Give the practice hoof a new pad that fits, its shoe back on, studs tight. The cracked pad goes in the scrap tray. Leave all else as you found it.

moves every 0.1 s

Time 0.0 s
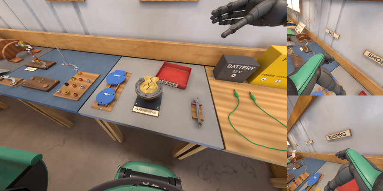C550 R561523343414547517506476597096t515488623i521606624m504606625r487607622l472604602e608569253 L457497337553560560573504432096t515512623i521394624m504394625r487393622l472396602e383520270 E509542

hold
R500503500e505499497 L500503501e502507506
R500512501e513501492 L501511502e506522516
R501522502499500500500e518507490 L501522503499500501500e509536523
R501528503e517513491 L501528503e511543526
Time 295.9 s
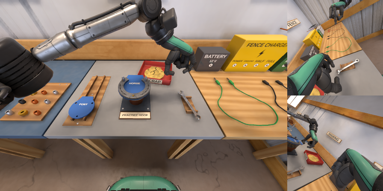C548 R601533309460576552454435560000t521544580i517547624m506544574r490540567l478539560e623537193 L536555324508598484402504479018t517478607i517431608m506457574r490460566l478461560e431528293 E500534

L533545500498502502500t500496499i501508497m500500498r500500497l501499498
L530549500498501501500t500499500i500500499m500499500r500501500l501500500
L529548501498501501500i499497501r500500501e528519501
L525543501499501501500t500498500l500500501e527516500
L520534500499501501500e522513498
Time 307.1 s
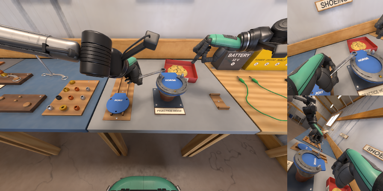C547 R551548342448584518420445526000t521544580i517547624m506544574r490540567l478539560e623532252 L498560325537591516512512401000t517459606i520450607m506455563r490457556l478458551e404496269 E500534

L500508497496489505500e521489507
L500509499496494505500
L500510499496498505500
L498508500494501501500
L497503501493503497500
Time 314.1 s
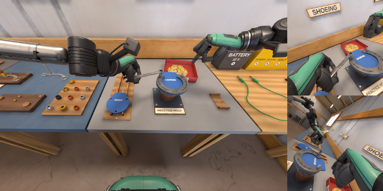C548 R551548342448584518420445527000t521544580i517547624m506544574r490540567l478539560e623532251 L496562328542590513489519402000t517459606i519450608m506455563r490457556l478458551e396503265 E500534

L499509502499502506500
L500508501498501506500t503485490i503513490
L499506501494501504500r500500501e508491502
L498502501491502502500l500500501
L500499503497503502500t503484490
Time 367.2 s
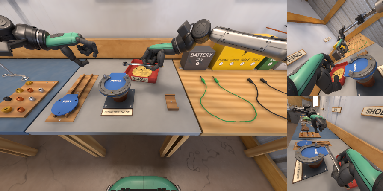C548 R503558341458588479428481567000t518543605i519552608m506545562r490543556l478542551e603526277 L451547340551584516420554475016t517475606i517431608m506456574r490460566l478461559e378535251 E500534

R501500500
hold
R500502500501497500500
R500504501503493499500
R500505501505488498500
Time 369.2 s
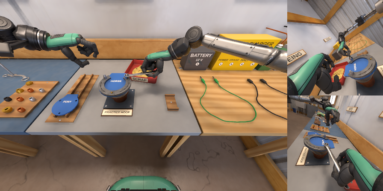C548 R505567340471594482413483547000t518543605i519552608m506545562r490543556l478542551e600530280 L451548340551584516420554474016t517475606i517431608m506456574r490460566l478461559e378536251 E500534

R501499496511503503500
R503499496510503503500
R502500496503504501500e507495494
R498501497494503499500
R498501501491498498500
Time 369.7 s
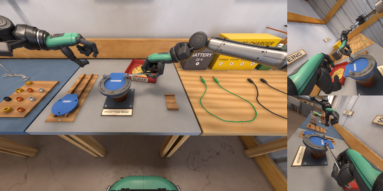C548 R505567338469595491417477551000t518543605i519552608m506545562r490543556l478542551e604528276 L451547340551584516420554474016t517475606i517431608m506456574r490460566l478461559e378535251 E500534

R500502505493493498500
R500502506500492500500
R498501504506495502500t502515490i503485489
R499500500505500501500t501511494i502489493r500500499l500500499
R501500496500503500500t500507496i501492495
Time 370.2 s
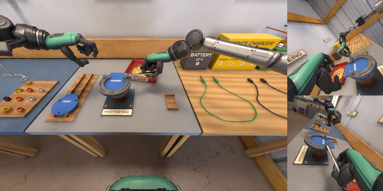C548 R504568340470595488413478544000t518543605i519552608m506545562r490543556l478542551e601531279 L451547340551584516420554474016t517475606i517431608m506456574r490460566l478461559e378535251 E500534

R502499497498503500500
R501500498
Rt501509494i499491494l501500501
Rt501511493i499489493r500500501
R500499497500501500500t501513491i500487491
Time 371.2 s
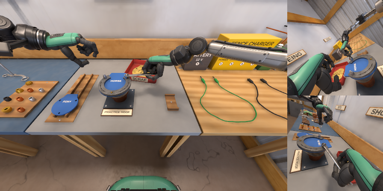C548 R504569338464593489425479563000t517543606i519552608m506545562r490544556l478542551e606526274 L451548340551584516420554474016t517475606i517431608m506456574r490460566l478461559e378535251 E500534

R501500493496518503500t502512493i502488492
R501500488497518502500t503513491i503486490
R501500483499519501500t503515490i503485489
R500499479500520501500t503516488i503483487
R499499478500520501500t503515490i503485489l500500499
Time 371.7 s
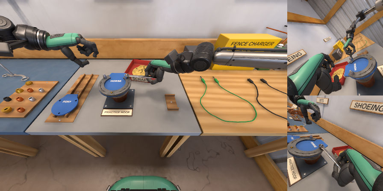C548 R505569332458591499454480586000t517543606i519552608m506546562r490544555l478542551e609519269 L451548340551584516420554474016t517475606i517431608m506456574r490460566l478461559e378535251 E500534

R499499485500514500500t502510493i503489493m500501498r499501498l500501498
R499499493t501505496i501493496
Rt501500499i501498499r500501498l500501498
Rt501499499i501499499m500498501r500499501l500499501
R500499499m500497504r500499503l501498503
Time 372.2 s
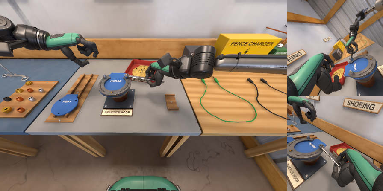C548 R504569329458591504465480592000t518542606i519554609m506547561r490544554l477543549e610519268 L451548340551584516420554474016t517475606i517431608m506456574r490460566l478461559e378535251 E500534

Rm500497505r500498505l501498504
Rm500498505l501499504
Rr500499503
Rt500501500m500500504
R499499497500502500500t500506497i501491494m500500504r500500502l501499501
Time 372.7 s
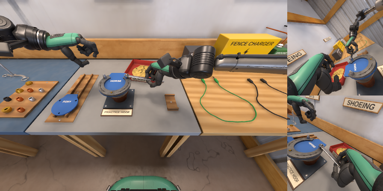C548 R505569330459591504465480592000t518542605i519555610m506544564r490542560l478541554e610519268 L451548340551584516420554474016t517475606i517431608m506456574r490460566l478461559e378535251 E500534

R497499490500508500500t502512493i503485489r500500501l501500500
R496499485501513501500t503516490i505480485m500501501r500500498l500500499
R497499488501510501500i505481485m500501499l500501498
R498499493m500501499r500501497l500501498
Rt503515490i505481486m500500499r500501498l500501498
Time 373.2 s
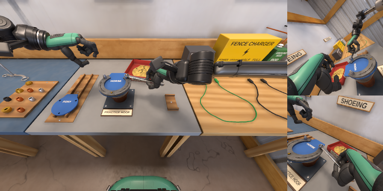C548 R504569327459591510478480596000t518545605i519554609m506545564r490542558l478541553e609519269 L451548340551584516420554474016t517475606i517431608m506456574r490460566l478461559e378535250 E500534

Rr500501498
R500499498500498500500m500499499
R503497504499492496500
R505495511497486493500
R505493513495485491500
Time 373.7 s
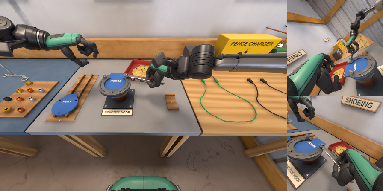C548 R505568329464593503468484593000t518544605i519553609m506545562r490543556l478542551e609517270 L451548340551584516420554474016t517475606i517431608m506456574r490460566l478461559e378535251 E500534

R504493511495489492500i504483487e490486505
R502496504503497494500e495489501
R501500498509502497500t502513491i503485489e500493497
R500500498502500500500t502509494i503488492r500501499l500500499
R500501501493498501500t501506496i502491494
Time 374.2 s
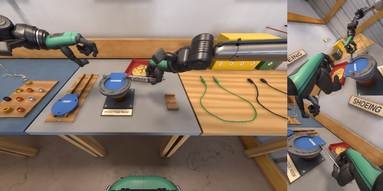C548 R506567330472596502459486590000t518544605i519553609m506545563r490543556l478542551e606512270 L451547340551584516420554475016t517475606i517431608m506456574r490460566l478461559e378535251 E500534

R500502500497501501500t501508495i502490493
R499502497504504500500t502510494i503488492
R499501497504502500500t501509495i502490493
R500500499500499500500t501507496i502491494
R501500501498499500500
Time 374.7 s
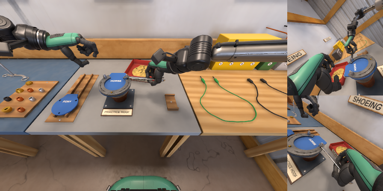C548 R506568330471596502461486591000t517544605i519553609m506545563r490544555l478542550e606513270 L451547340551584516420554474016t517475606i517431608m506456574r490460566l478461559e378535251 E500534

hold
R500499500
hold
hold
hold
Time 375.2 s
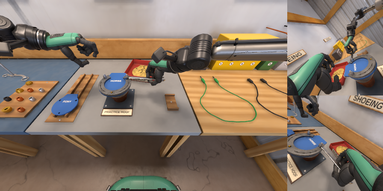C548 R506568330471596500460488591000t517544605i519553609m506545563r490544555l478542550e606513270 L451547340551584516420554474016t517475606i517431608m506456574r490460566l478461559e378535251 E500534

R500499499
hold
hold
R500499499
R499501496501504502500t502508495i502490493
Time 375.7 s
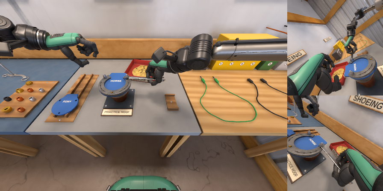C548 R506568330471596500461488591000t517544605i519553609m506545563r490544555l478542550e606513270 L451548340551584516420554474016t517475606i517431608m506456574r490460566l478461559e378535251 E500534

R499502493502508503500t502510494i503488492
R498503490502510504500t502512493i503487491
R497503489502511504500t502513492i503486490e501502500
R496503485501514503500t503514491i504484489e496498503
R494503481500518501500t503516489i504483487
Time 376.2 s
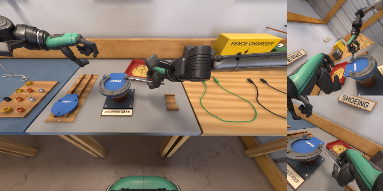C548 R505568326466594510481483597000t517544605i519553609m506546562r490544555l478542550e606513270 L451548340551584516420554474016t517475606i517431608m506456574r490460566l478461559e378535251 E500534

R491502480500520501500i504482487
R490503480499520501500
R488503480499520500500
R487503481500519500500i504482486
R490503486500512500500
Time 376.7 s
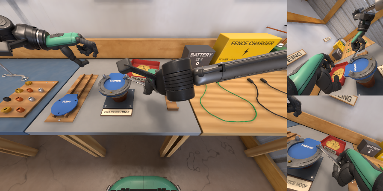C548 R501568319471593521516483597000t517544605i519553609m506546562r490544555l478542550e596510278 L451547340551584516419554474016t517475606i517431608m506456574r490460566l478461559e378535251 E500534

R494503492
hold
hold
R493502492500506500500e485494507
R490502488500513500500
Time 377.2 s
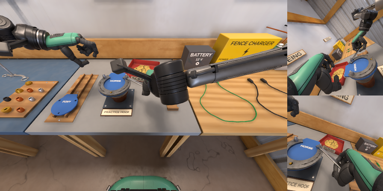C548 R500568317473593523523483596000t517544605i519553609m506546562r490544555l478542550e592509280 L450547340551585516419553474016t517475606i517431608m506456574r490460566l478461559e378536251 E500534

R487502486500516499500
R486503487500515499500
R489503490500510500500
hold
hold
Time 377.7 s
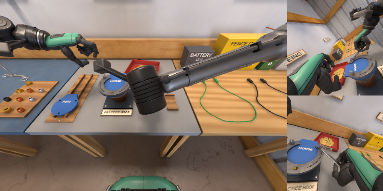C548 R497568315477594527539484591000t517544605i519553609m506546562r490544555l478542550e580507285 L451548340551584516419554474016t517475606i517431608m506456574r490460566l478461559e378535251 E500534

hold
R491502492501506500500
R487502489501512500500
R484502488501514500500l501500500e461497509
R484502489501513500500
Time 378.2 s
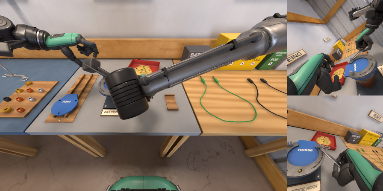C548 R494568312482594530553483583000t517544605i519553609m506546562r490544555l478542550e572506287 L451548340551585516419553474016t517475606i517431608m506456574r490460566l478461559e378535250 E500534

R488502492501509500500
hold
hold
R490502494500505500500
R486502492500511500500
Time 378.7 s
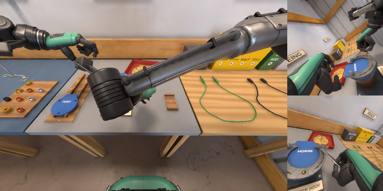C548 R492568311485594531561484578000t517544605i519553609m506546563r490544556l478542551e565506288 L450547340551585516419553474016t517475606i517431608m506456574r490460566l478461559e377535251 E500534

R483502491501514500500
R483502492501513500500e466499501
R486502494501508500500e475496499
Re487497499
hold
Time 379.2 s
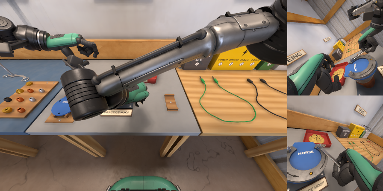C548 R488568310490594533572484568000t517544605i519553609m506546563r490544556l478542551e555506289 L450548340551585516419553474016t517475606i517431608m506456574r490460566l478461559e378535251 E500534

hold
R498502498504495501500
R502502500506490502500
R506501501508488502500
R510500503508488501500
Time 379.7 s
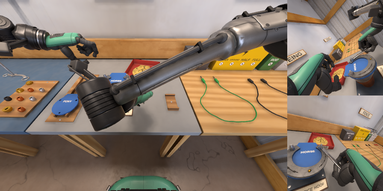C548 R490568311483591538563481576000t517544606i519552609m506545561r490544555l478542550e561505289 L451547340551584516420554474016t517475606i517431608m506456574r490460566l478461559e378535251 E500534

R511499504508488502500t503511493i503486491
R511498504507488502500m500500502r500499501l500500501e525495494
R510498503504488502500t502512492i503486490e525495492
R509498503502489501500i503487490m500500503r500499502l500500502e525494491
R510499504501489500500e526498491
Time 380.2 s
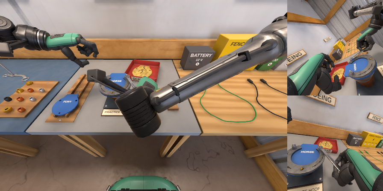C548 R495568313473588539546476585000t517544606i519552609m506545564r490543556l478542552e573503286 L451548340551584516420554474016t517475606i517431608m506456574r490460566l478461559e378535251 E500534

R509499505501490500500i503486490
R506499503502494502500t503517488i504482486
R503499501505498502500t503517488m500500499r499500500l501500499
R501500500509501498500r499500499
R501500500511502495500
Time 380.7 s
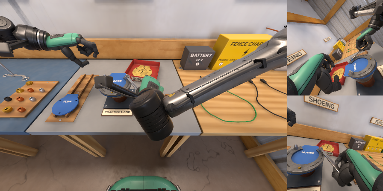C548 R496568314470585543540470587000t517543606i519551609m506545564r490543557l478542552e578503284 L451548340551584516420554474016t517475606i517431608m506456574r490460566l478461559e378536251 E500534

R500499499505503501500m500500499l500500499
R500498499498503509500
R500498498494503515500e516508498
R499497498494503515500t504518488
R501497499500501505500
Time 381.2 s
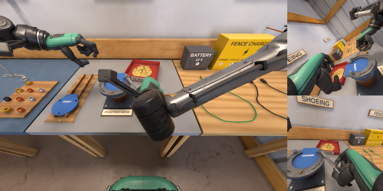C548 R495567314461582542548478585000t517543606i519550609m506545563r490544556l478542551e579505285 L451548340551584516420554474016t517475606i517431608m506456574r490460566l478461559e378535251 E500534

R503496500507499495500
R502495499508499493500
R501496499506501496500
R501496499504502499500
hold
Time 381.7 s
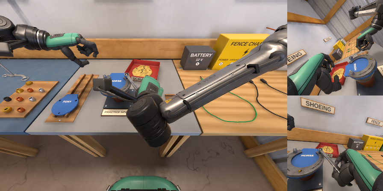C548 R495566314469581549545467583000t517543606i519551609m506545563r490543556l478542551e576503285 L451548340551584516420554474016t517475606i517431608m506456574r490460566l478461559e378535251 E500534

hold
Rt502510494i502491493m500500501r500500501l501500501
Rt502508496i501493495m500500502r500499502l501499502
Rt502506497i501495496
R500500500t502507496i500493494
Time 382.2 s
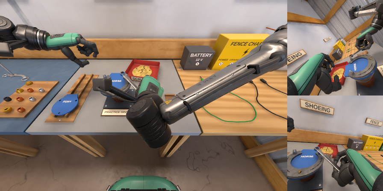C548 R495566314468580550545466583000t517543606i521552609m506545565r490542558l479541552e575503285 L451548340551584516420554474016t517475606i517431608m506456574r490460566l478461559e378535251 E500534

R500501500t501506497i498494496
Rt502508496i501492494
Rr500500499l500501500
hold
Rm500500499
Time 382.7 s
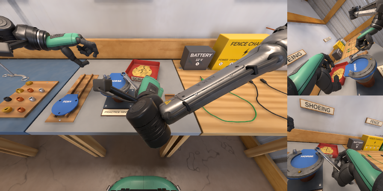C548 R495566314468580550545466583000t517543606i520552609m506545565r490542557l478541552e575504285 L451548340551584516420554474016t517475606i517431608m506456574r490460566l478461559e378535251 E500534

R500495500498499499500
R501488502493499498500
R504483504489496497500e523490487
R508484507489490498500
R511488509492485499500
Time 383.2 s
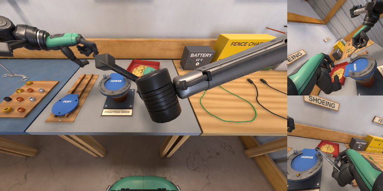C548 R497561316467588535536477590000t517543606i520552609m506545564r490542557l478541552e584501281 L451548340551584516420554474016t517475606i517431608m506456574r490460566l478461559e378536251 E500534

R513492511496482499500t502509494i501490493
R512496512498480500500t502511493i501489492
R511498514499480500500t503512492i502487491e537513478
R510499514500480500500t503514491i503486490e532513479
R510498515501480500500t503515490i503485489e526514481
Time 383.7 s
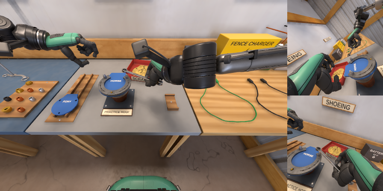C548 R502559322459589520503480598000t516543606i519552608m506545564r490542557l478541552e603507271 L451548340551584516420554474016t517475606i517431608m506456574r490460566l478461559e378536251 E500534

R509499515500480500500e520511484
R507500516500480500500
R505499517500480500500t504514491i503486490
R504500517500480500500m500500501
R504499516500481500500
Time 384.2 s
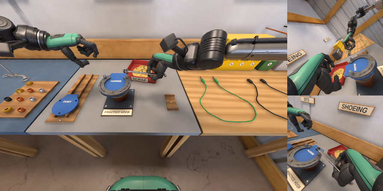C548 R505560330455589503468480593000t516543606i519552608m506545564r490542557l478541552e610511266 L451548340551584516420554474016t517475606i517431608m506456574r490460566l478461559e378536251 E500534

R503498514501484501500
R502498510501489501500
R501499505501494500500e499499501
hold
hold
